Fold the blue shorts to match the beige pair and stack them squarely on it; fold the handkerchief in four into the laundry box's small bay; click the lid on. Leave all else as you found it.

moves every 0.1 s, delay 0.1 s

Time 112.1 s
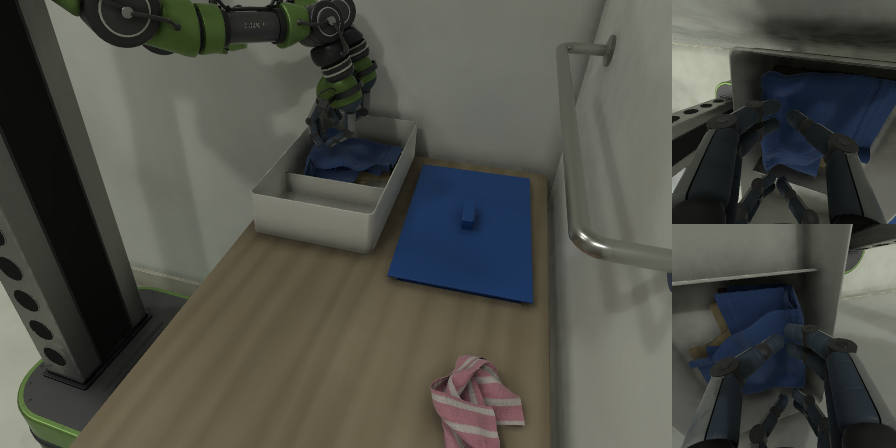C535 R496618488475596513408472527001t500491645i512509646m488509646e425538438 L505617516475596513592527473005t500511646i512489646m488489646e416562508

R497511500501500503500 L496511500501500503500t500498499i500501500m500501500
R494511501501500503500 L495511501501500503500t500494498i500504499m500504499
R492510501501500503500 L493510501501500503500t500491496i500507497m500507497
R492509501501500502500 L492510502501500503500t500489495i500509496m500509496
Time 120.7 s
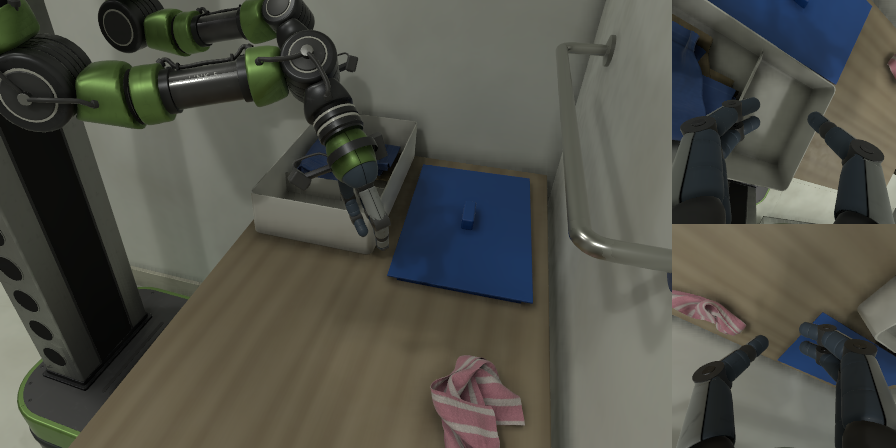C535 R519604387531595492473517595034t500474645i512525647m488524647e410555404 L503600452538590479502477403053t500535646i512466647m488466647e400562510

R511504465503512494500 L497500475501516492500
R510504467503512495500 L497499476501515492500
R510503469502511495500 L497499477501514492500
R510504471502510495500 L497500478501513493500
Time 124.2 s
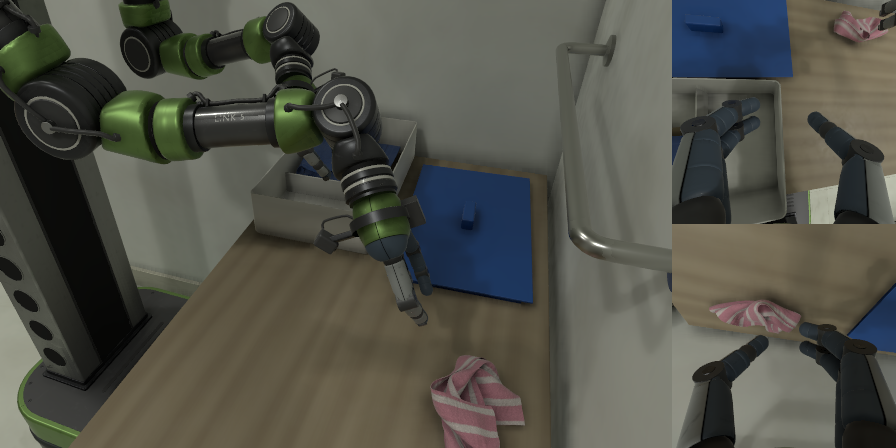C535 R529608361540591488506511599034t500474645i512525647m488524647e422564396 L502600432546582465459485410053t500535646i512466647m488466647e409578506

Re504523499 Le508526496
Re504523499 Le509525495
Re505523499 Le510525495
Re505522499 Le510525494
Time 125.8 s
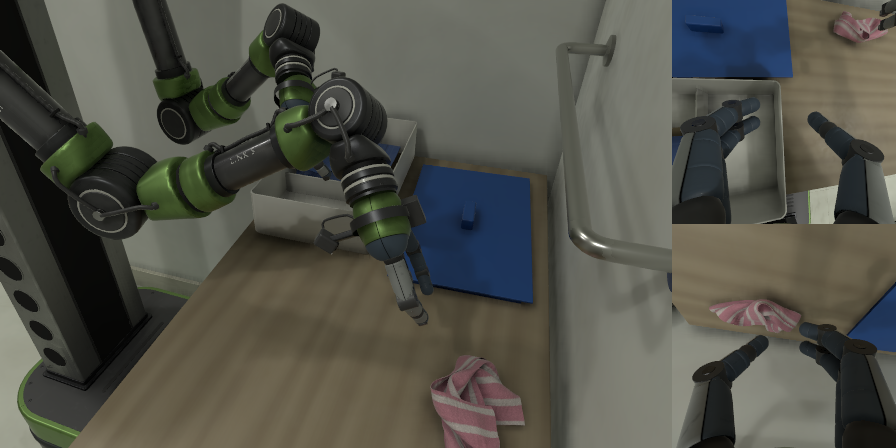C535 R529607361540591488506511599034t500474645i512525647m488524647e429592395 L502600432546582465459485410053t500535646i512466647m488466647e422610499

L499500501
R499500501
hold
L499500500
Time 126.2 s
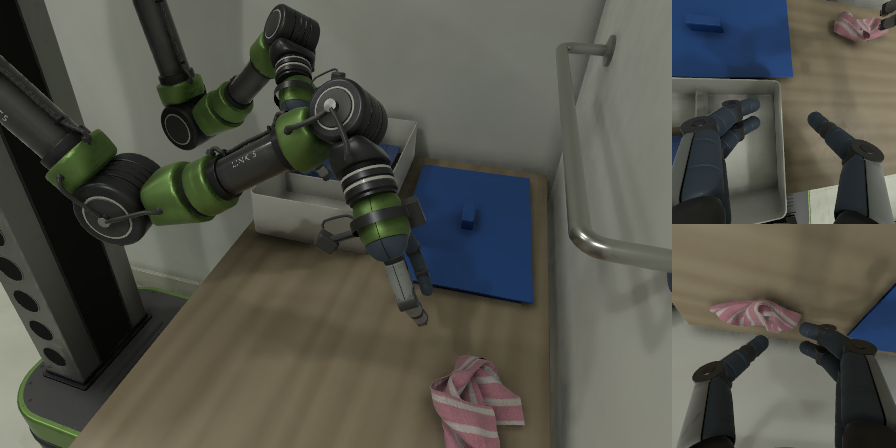C535 R529608361540591488506511599034t500474645i512525647m488524647e429593395 L502600433546582465459485410053t500535646i512466647m488466647e423611499

hold
R500500500
hold
hold
R502502496501502499500
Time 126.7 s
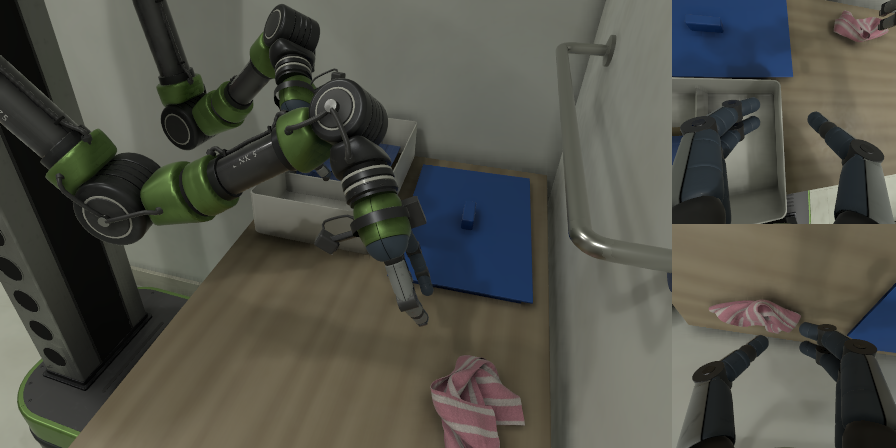C535 R529608361540591488506511599034t500474645i512525647m488524647e429593395 L502600433546582465459485410053t500535646i512466647m488466647e423611499

R505505493501503499500
R509509488502505499500
R512511485503506499500
R515514482503508499500
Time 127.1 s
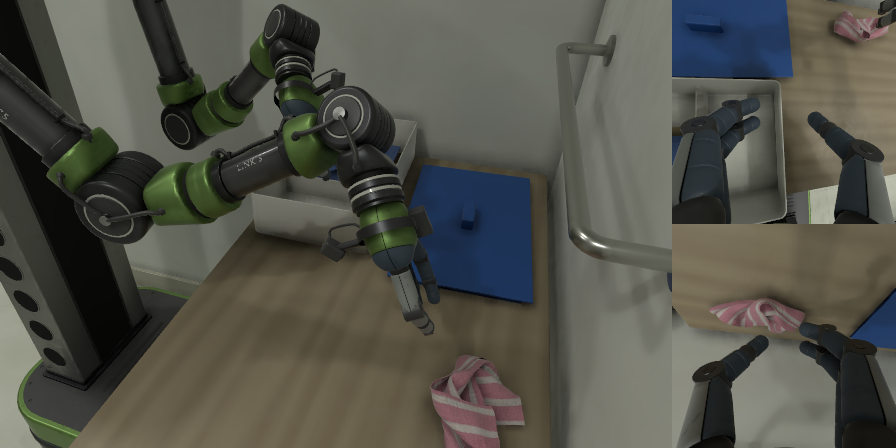C535 R532611358540591488511509599034t500474645i512525647m488524647e431591394 L502600433546582465459485410053t500535646i512466647m488466647e423611499

R516515481503508499500
R517516480503508498500
R517515480504508498500
R516514481504508498500
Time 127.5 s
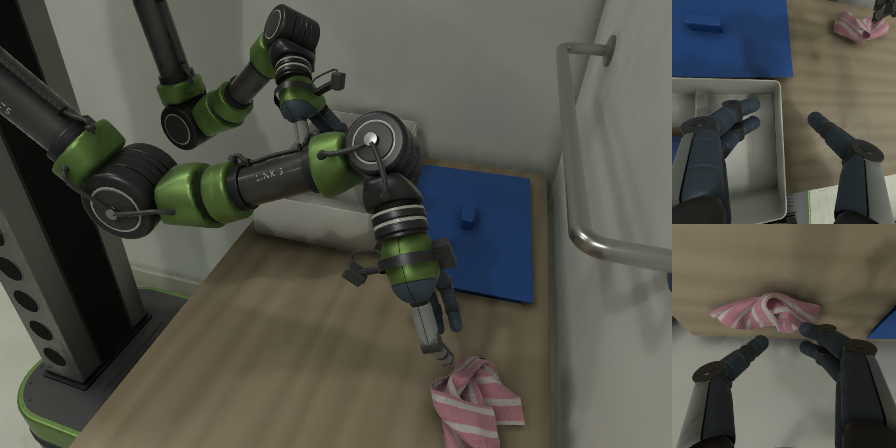C535 R539616351541591488521504598034t500474645i512525647m488524647e437586390 L502600433546582465459485410053t500535646i512466647m488466647e423611499

R515513482503508499500
R512511485502507499500
R510508488502505499500
R505505493
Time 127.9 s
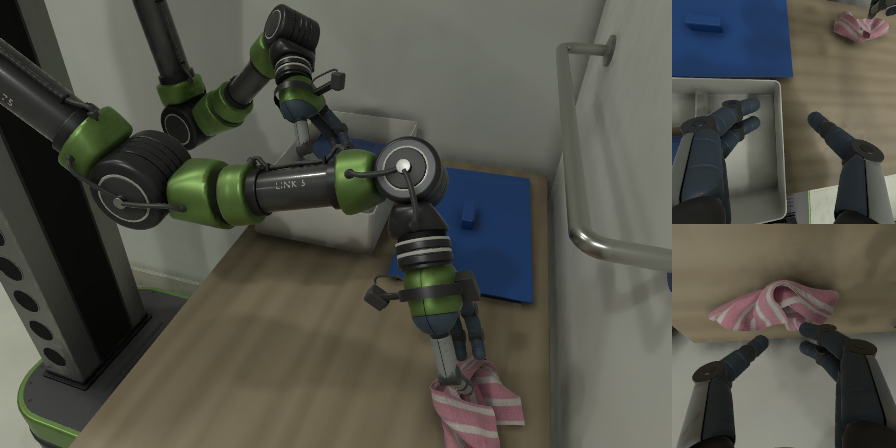C535 R544621345540591487529500596034t500474645i512525647m488524647e442580387 L502600432546582465459485410053t500535646i512466647m488466647e423611499

hold
hold
hold
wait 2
R501502500499498500500
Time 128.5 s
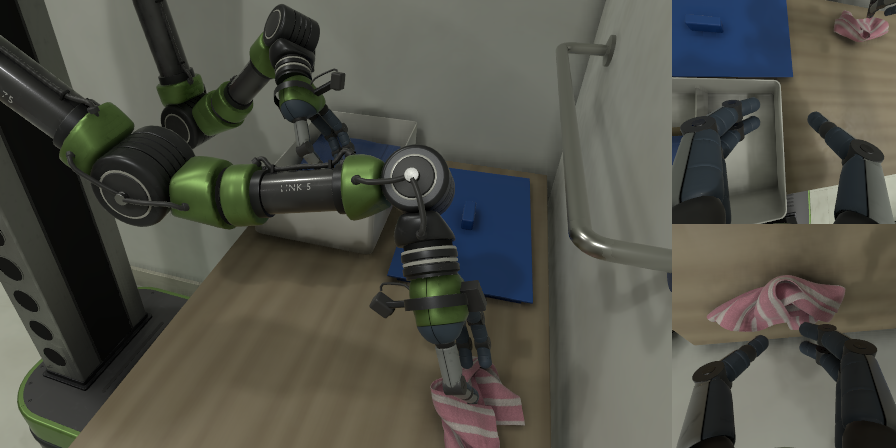C535 R545621344541591488530500595034t500474645i512525647m488524647e443579387 L502600433546582465459485410053t500535646i512466647m488466647e423611499

R503505499499495501500
R505509498498492501500
R507511497498489501500
R506514497497487502500
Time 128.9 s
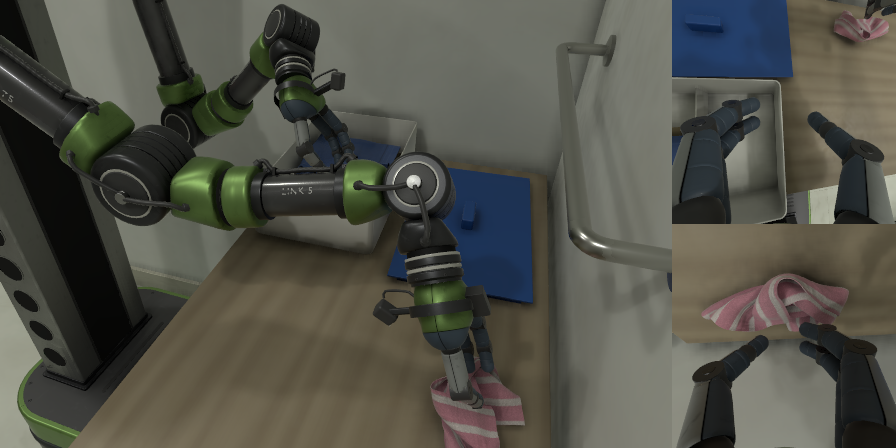C535 R546624344540591489522502598034t500474645i512525647m488524647e443578386 L502600433546582465459485410053t500535646i512466647m488466647e423611499

R506515498497487502500
R504517499498489502500
R503518499499493501500
R501517499499496501500
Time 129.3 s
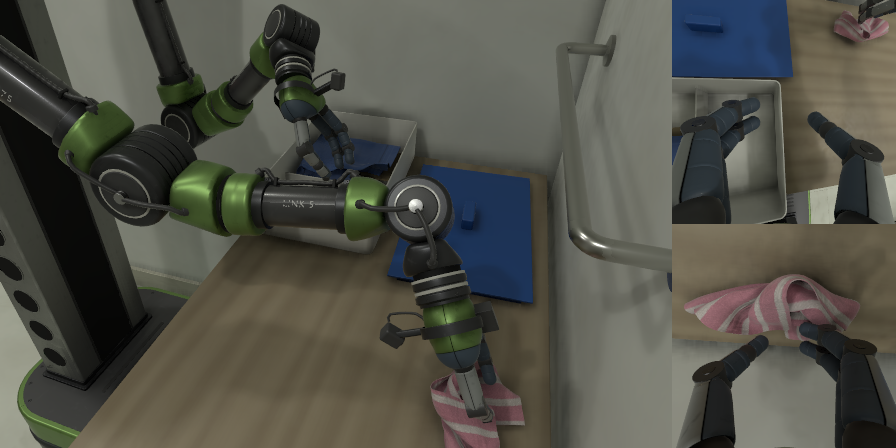C535 R548630343539592492508505600034t500474645i512525647m488524647e444578385 L502600433546582465459485410053t500535646i512466647m488466647e423611499

R501516499499497501500
R500513500
R499510500
R499506500500499500500
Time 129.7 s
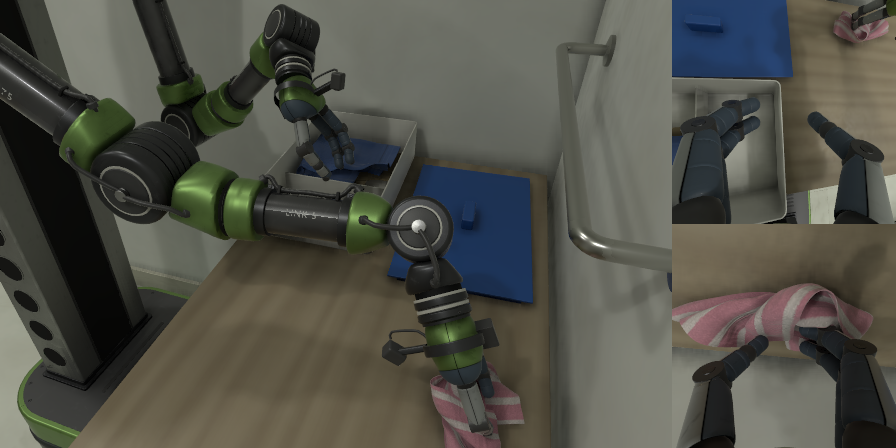C535 R549636343539592493506506600034t500474645i512525647m488524647e444577385 L502600433546582465459485410053t500535646i512466647m488466647e423611499

hold
hold
hold
R500499500t500504500i500496500m500496500
R500500500500500501500t500505500i500495500m500495500
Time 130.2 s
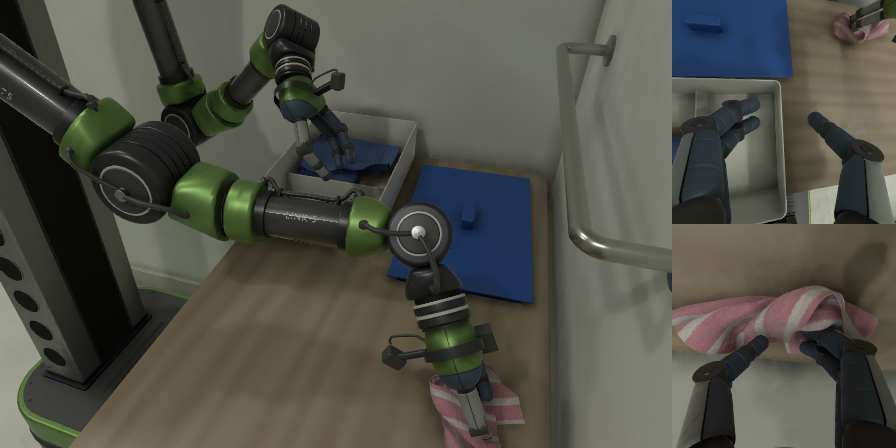C535 R549637343538592493505506600032t500475645i512524647m488524647e445576385 L502600433546582465459485410053t500535646i512466647m488466647e423611499

R501500500i500495500
R501500500t500505500i500495500m500495500
R500500500501500501500t500505500i500495500m500495500
Ri500495500m500495500
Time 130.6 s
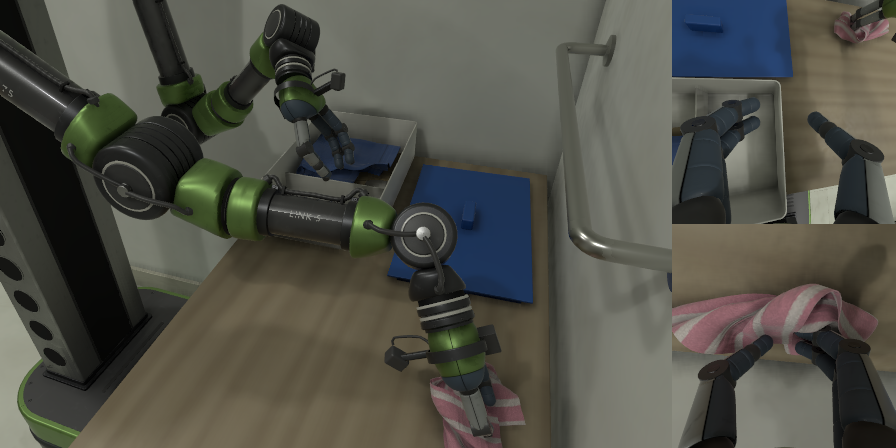C535 R550637343537592493505505600020t500481645i512518647m488518647e446574384 L502600433546582465459485410053t500535646i512466647m488466647e423611499

Rt500505500i500495500m500495500
Rt500505500i500495500m500495500
Ri500495500m500495500
Rt500505500i500495500m500495500
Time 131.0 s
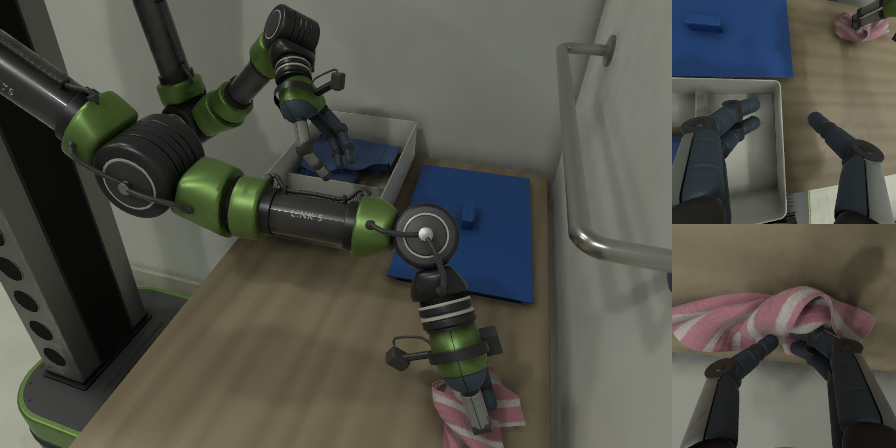C535 R550637342537593494505505600009t500486645i512513647m488512647e447574384 L502600433546582465459485410053t500535646i512466647m488466647e423611499

Rt500505500i500495500m500495500
Rt500505500i500495500m500495500
Rt500505500i500495500m500495500
Rt500505500i500495500m500495500
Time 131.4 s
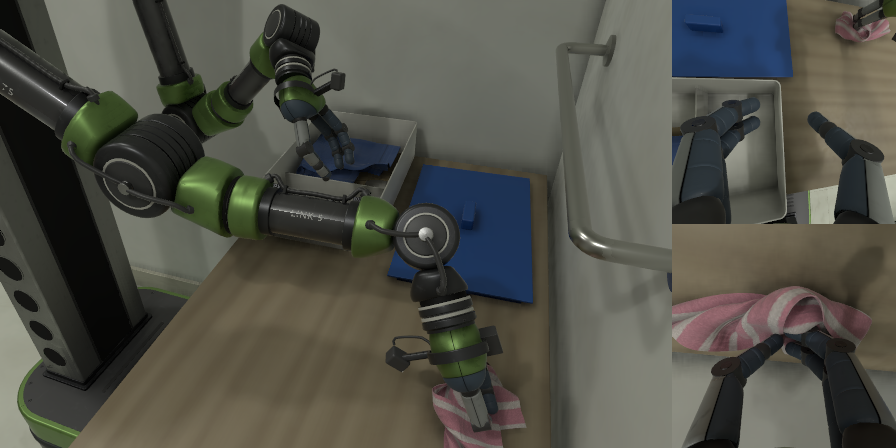C535 R550637342537593494505505600000t500492645i512507647m488507647e447574384 L502600433546582465459485410053t500535646i512466647m488466647e423611499

Rt500505500i500494500m500495500
Rt500505500i500494500m500495500
Rt500507497i500494497m500494497
Rt500520488i500483491m500483491
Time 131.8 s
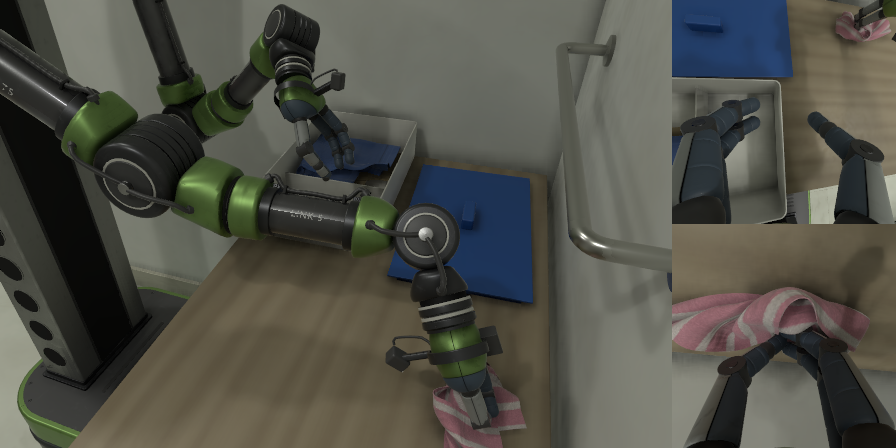C535 R550637342537593494505505600000t500495646i512504648m488504648e447574384 L502600433546582465459485410053t500535646i512466647m488466647e423611499

Rt500531478i500474484m500474484
Rt500532476i500473483m500472483
Rt500529478m500474484
R499497500t500524482i500480487m500480487
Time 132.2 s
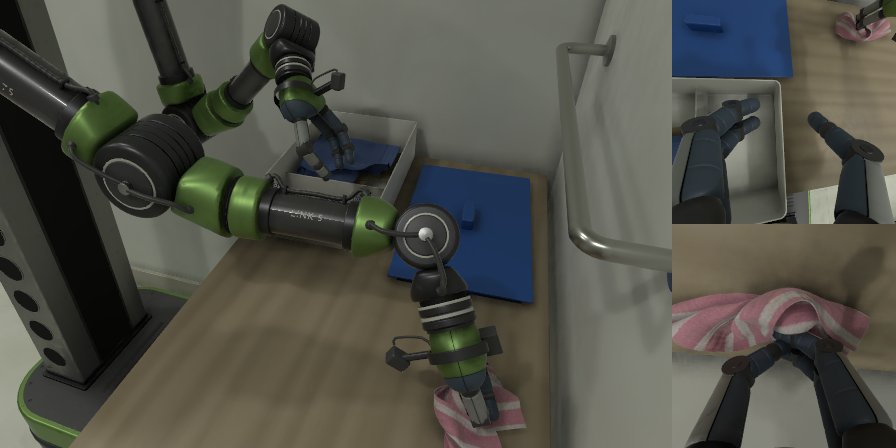C535 R550637342537593494505505600000t500509638i512492641m488491641e447574384 L502600433546582465459485410053t500535646i512466647m488466647e423611499

R501493500499500500500t500517487i500485491m500485491
R503489500i500486491m500486491
R503486500
R501485501
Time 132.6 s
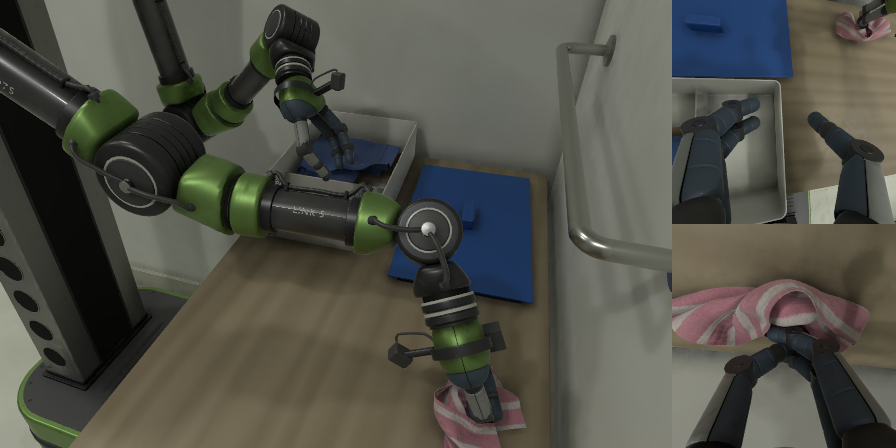C535 R551634342537593493505506600000t500509638i512492641m488491641e447573384 L502600433546582465459485410053t500535646i512466647m488466647e423611499

R499484501500500499500
R497484501499500498500
R495484502
R494485502500500498500
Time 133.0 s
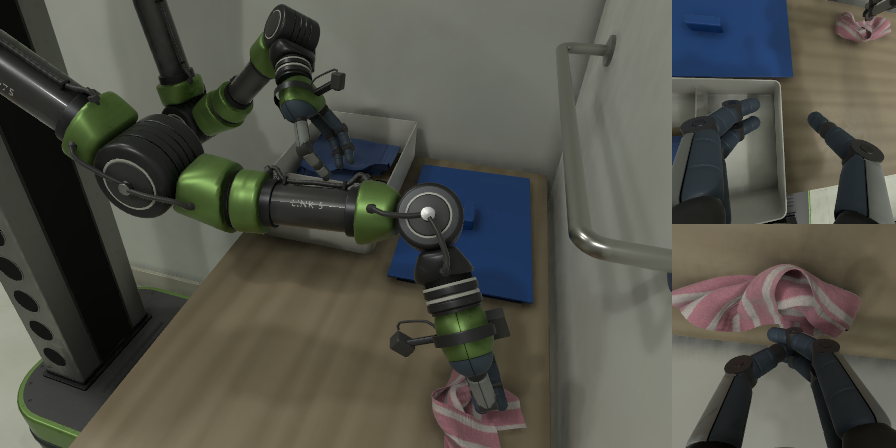C535 R550629342538592492505506600000t500509638i512492641m488491641e446575385 L502600433546582465459485410053t500535646i512466647m488466647e423611499

R493486503500500498500
R493489502t500486508i500512506m500513506
Rt500486507
Ri500511505
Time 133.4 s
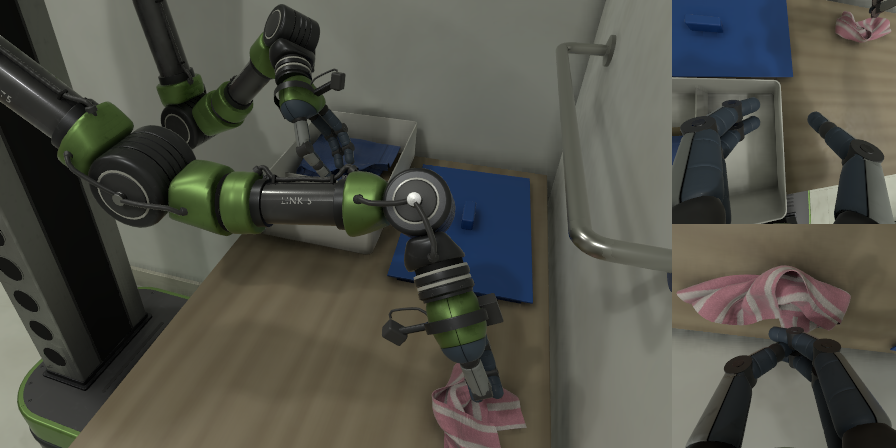C535 R548625343540591492505506600000t500506640i512495643m488495643e443579385 L502600433546582465459485410053t500535646i512466647m488466647e423611499

Ri500509504
Rm500509504
Rt500488504
hold
Ri500510505m500510505
hold
Rt500489504
Rt500488504
hold
Rt500489504
Ri500512506m500512506
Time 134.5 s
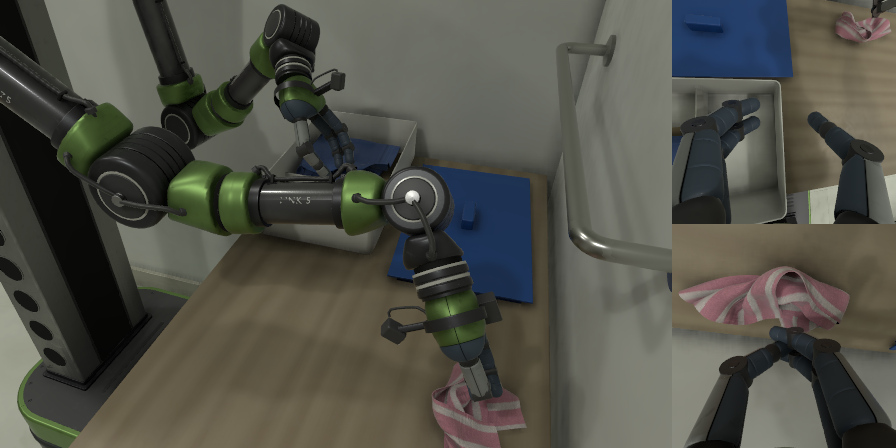C535 R548625343540591492505506600000t500503638i512492643m488492643e443579385 L502600433546582465459485410053t500535646i512466647m488466647e423611499

Rt500490503
hold
Rt500490503
hold
Rt500491503i500513506m500513506
Rt500491502i500513506m500513506
hold
Ri500513506m500513506
R498498501
R496497502498496501500t500487503i500517507m500518507
R493495503497491503500t500479503i500524507m500523507
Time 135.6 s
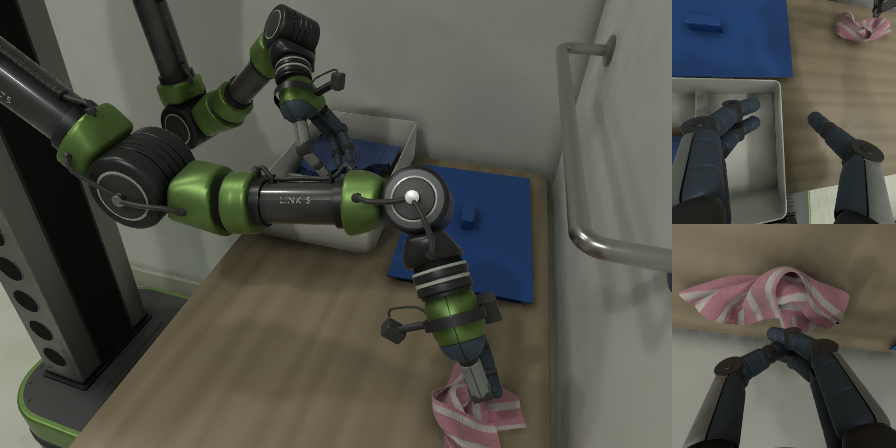C535 R548625343540591492504507600000t500501637i512491642m488491642e442579385 L502600433546582465459485410053t500535646i512466647m488466647e423611499

R491494504496486505500t500473504i500530508m500530508
R490494504495484506500t500472504i500530508m500529508
R489495504495482507500t500474505i500530510
R489495504494482507500
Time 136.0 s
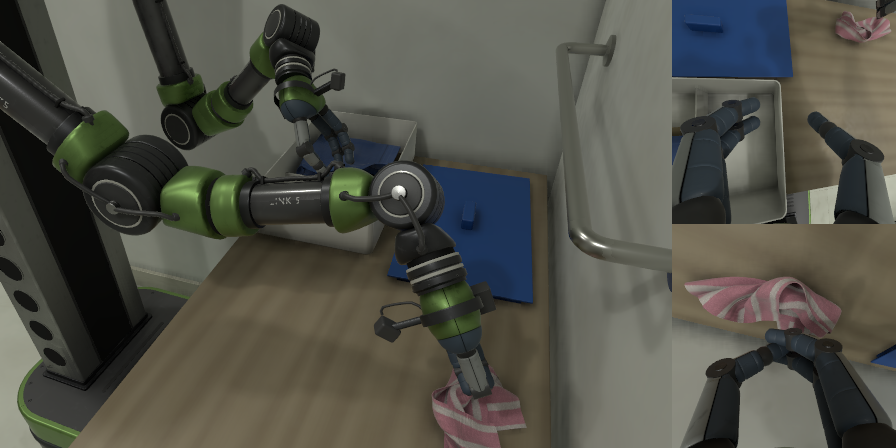C535 R545623344535594494486512598000t500497634i512490637m488489637e439583386 L502600433546582465459485410053t500535646i512466647m488466647e423611499

R488496504494481508500m500530512
R489497504494480508500t500476507
R489498504494479508500
R489499504495478508500t500476507
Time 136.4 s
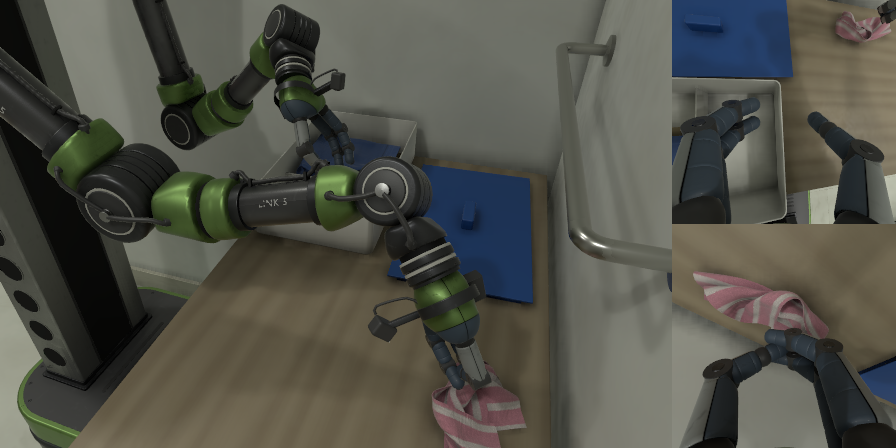C535 R541623346527596494461516591000t500497634i512489636m488489637e436586386 L502600433546582465459485410053t500535646i512466647m488466647e423611499

R489500503496478507500
R489503503497478507500t500475507i500531512
R490505503497479507500m500531512
R491506503498479507500
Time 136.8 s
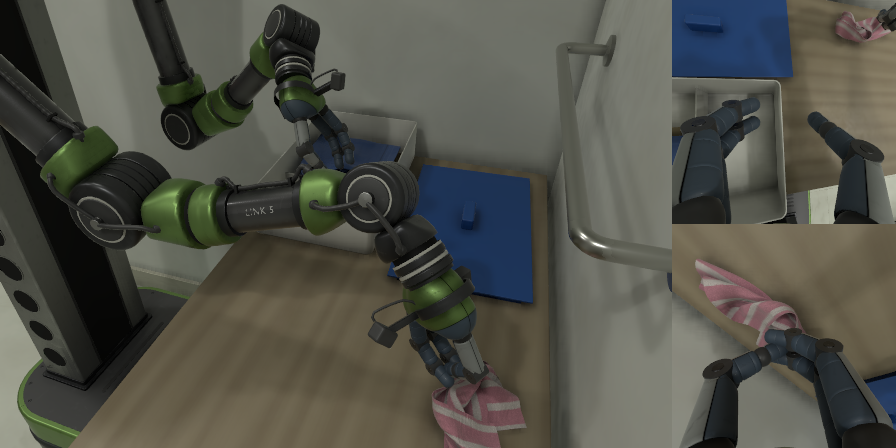C535 R537623347520598496438516577000t500496634i512490636m488489636e433588385 L502600432546582465459485410053t500535646i512466647m488466647e423611499

R492508503498480506500
R492509503498481506500
R493509502498483506500i500530512
R494508502498485505500t500492503i500515503m500516503
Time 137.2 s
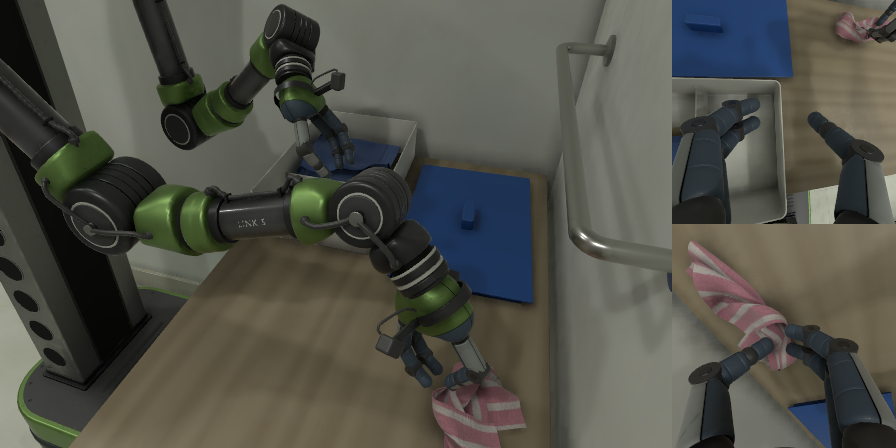C535 R535627347513599497421512559025t500474640i512517648m488516648e432589384 L502600432546582465459485410053t500535646i512466647m488466647e423611499

R496505502499489503500t500500502i500507500m500507500
Rt500502503i500503500
Rt500503502i500500499
R499499500m500500499
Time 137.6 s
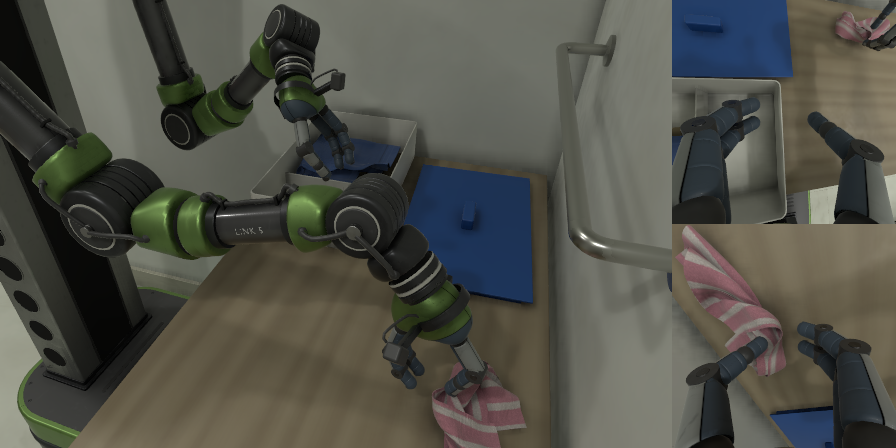C535 R534628348510599497415511551032t500474643i512523648m488523648e431589384 L502600432546582465459485410053t500535646i512466647m488466647e423611499

Rt500502501m500499499
R499500500
R498502501500500501500t500501501i500499500m500499500
R496505502t500501501
R495508502501501502500t500501501i500499499
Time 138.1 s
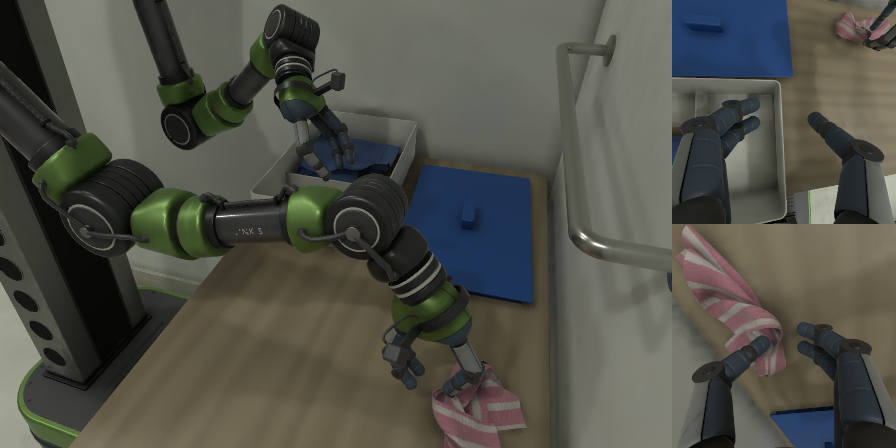C535 R534629348510599497415510551029t500476644i512522648m488522647e431590384 L502600432546582465459485410053t500535646i512466647m488466647e423611499

R495511502
R497512502t500501500m500499499
R498512501500500501500
R498511501
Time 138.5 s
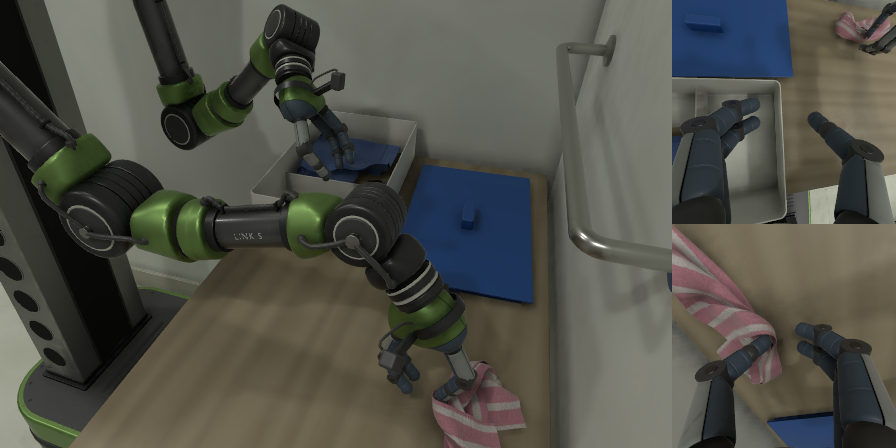C535 R532633348508600498415509552027t500477645i512521647m488521647e431590384 L502600432546582465459485410053t500535646i512466647m488466647e423611499

R498510501
R499507501
hold
hold
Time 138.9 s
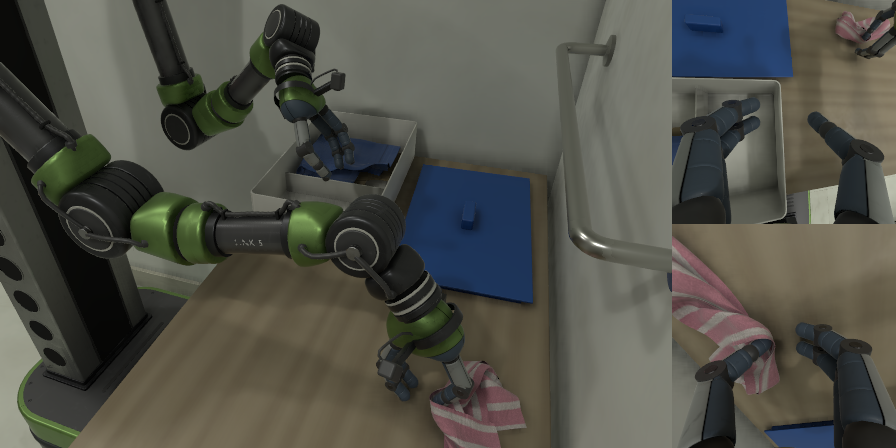C535 R532636348508600497415508552027t500477645i512521647m488521646e430590384 L502600432546582465459485410053t500535646i512466647m488466647e423611499

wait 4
R499499501
hold
hold
R501499500t500504500i500495500m500496500
R502499499
R503498498500500499500i500495500m500496500
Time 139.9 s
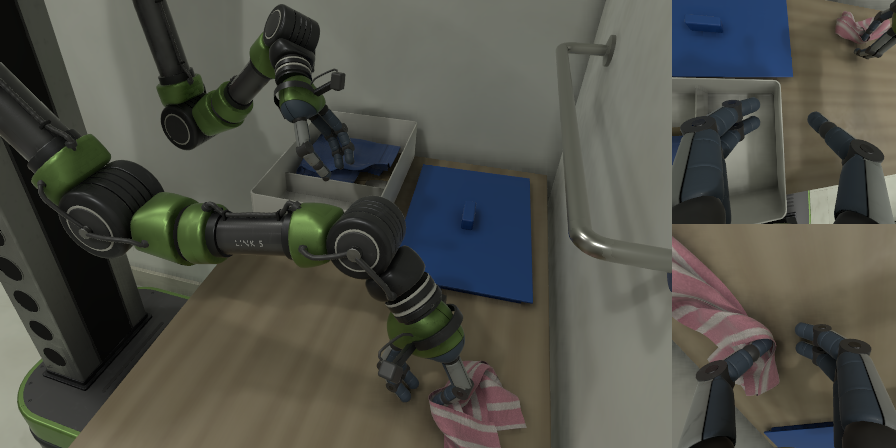C535 R533636348508600497415508552021t500480645i512518647m488518646e431590384 L502600432546582465459485410053t500535646i512466647m488466647e423611499

R503498498t500504500i500495500m500496500
R504498497i500495500m500496500
R504499497t500504501i500495500m500496501
R504499498t500504501i500495500m500496501
